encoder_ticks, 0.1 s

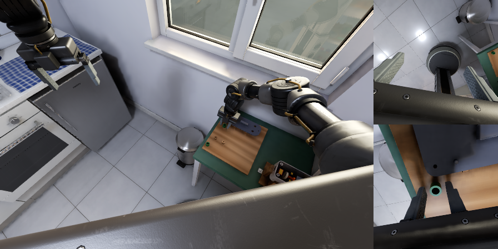R joints 66 24 -107 48 -55 1 -19, 576 -327 28, -1 0 -100, -69 -72 0, 35. L joints 127 29 -120 100 -74 30 157, 532 253 481, 0 0 -100, 0 -100 0, 110. Torso joints 896. Base. Camera 120 -12 799, 54 -10 -84, -18 -98 0
2796,2320,829,2591,1417,2059,1834,35,3492,2378,686,3186,1201,2384,3830,110,896,0,0,2048

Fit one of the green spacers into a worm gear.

2792,2319,828,2588,1423,2056,1833,35,3492,2377,686,3186,1201,2384,3830,110,896,0,0,2048
